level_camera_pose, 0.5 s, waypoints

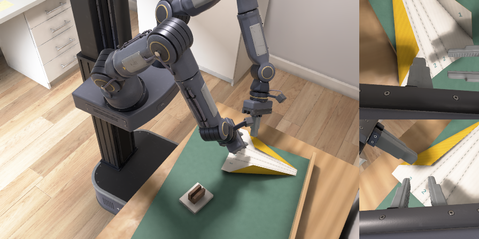R 232 962 793, 53 73 43, 37 26 -89, 30. L 282 974 835, -8 82 -57, -78 -40 -48, 0. Base. Camera 1039, 1 74 68, 100 -1 0
R558740448553573543537526411030 L571744459492582443422460452000 B500500500

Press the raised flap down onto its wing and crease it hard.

R558739442554571545509548413030 L568744461495586449408476469000
